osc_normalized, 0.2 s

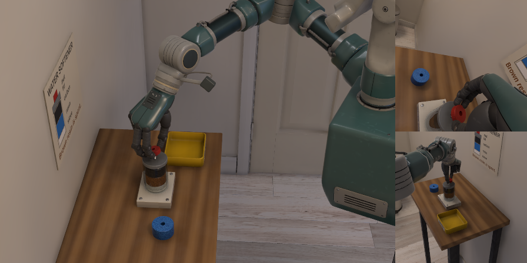R 516 102 135, -1 0 -100, 25 97 0, 24, tips 11 27 124, 24 63 124, 7 68 125, -10 42 56, -22 42 51. Base. Camera -74 1007 985, 38 -71 -60, -88 -47 0

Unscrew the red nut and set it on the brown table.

[0.002, 0.002, -0.002, 0.000, 0.000, 0.000, 0.47, 0.000, -0.027, 0.007, 0.000, 0.009, 0.003, 0.001, 0.025, 0.005, 0.008, -0.007, 0.007, 0.000, 0.000, 0.000, 0.000, 0.000, 0.000]
